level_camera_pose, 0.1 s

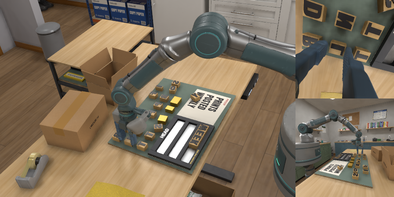R -157 943 929, 0 100 0, 87 0 -50, 40. Base. Camera 982, -6 62 78, 99 10 0
R461736482500600500587500450040 B500500500

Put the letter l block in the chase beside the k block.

R461738482500600500587500450040
